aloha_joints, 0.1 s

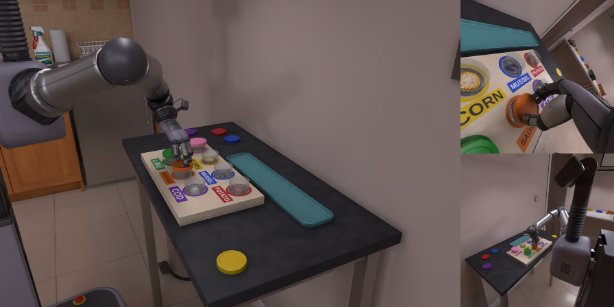R joints 134 57 36 132 80 98 -26, 369 -260 930, 0 0 -100, 2 -100 0, 30, tips 13 18 104, 20 61 105, 5 61 105, -8 34 55. Torso joints 756. Base. Camera -11 -1090 1336, 50 77 -40, 83 -55 -2
[2.337, 0.995, 0.632, 2.301, 1.405, 1.706, -0.461, 0.38, 0.013, 0.018, 0.104, 0.020, 0.061, 0.105, 0.005, 0.061, 0.105, -0.008, 0.034, 0.055, 0.756, 0.000, 0.000, 0.000]

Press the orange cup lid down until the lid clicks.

[2.301, 0.983, 0.620, 2.290, 1.383, 1.676, -0.445, 0.38, 0.013, 0.018, 0.104, 0.020, 0.061, 0.105, 0.005, 0.061, 0.105, -0.008, 0.034, 0.056, 0.756, 0.000, 0.000, 0.000]
